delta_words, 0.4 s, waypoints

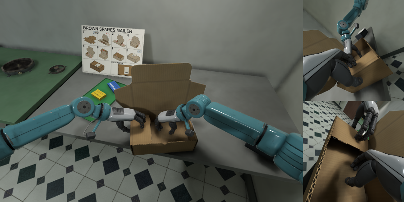R 62 562 382, 0 100 1, -90 -1 43, 35, tips 14 21 125, 21 73 126, 5 70 126. L -70 505 356, 30 95 9, -92 31 -24, 45, tips 15 -18 125, 22 -76 126, 4 -80 125. Base. Head 0 45. Camera 1380, 0 70 71, 100 0 0

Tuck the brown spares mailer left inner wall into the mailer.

R right 5 down 17 near 3 tipnear 1 ccw 1 open 7t500492501i501500500m499501500 L right 2 down 4 away 14 cw 7 tipright 3 close 8t500495499i499505499m500502500 B500500500 E501500
